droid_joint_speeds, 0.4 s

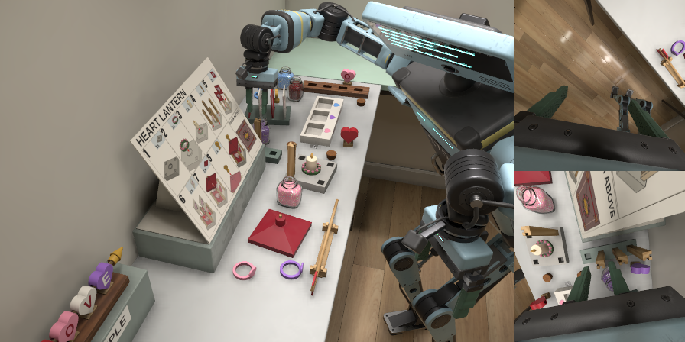R joints 148 56 -105 92 -72 89 154, 553 -336 178, 6 12 -99, 87 -48 -1, 33. L joints 21 115 31 105 119 -99 26, 418 436 268, 0 0 -100, 0 -100 0, 110. Torso joints 312. Base. Camera 803 856 889, -16 -77 -61, -97 22 -3

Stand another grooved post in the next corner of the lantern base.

[-0.01, 0.01, 0.00, 0.01, -0.01, -0.01, 0.00, 0.70, 0.00, 0.00, 0.00, 0.00, 0.00, 0.00, 0.00, 0.00, 0.000, 0.000, 0.000, 0.000]
